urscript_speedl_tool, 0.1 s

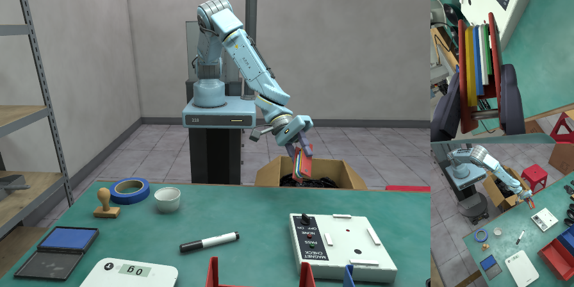R 203 327 691, 24 64 -73, -43 75 51, 35. Base. Camera 459, -1 37 93, 100 2 0

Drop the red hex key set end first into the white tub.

speedl(in_tool([0.158, 0.068, -0.058, -0.12, -0.21, 0.65]), a=5)
rq_move(251)
set_base([0.000, 0.000, 0.00])
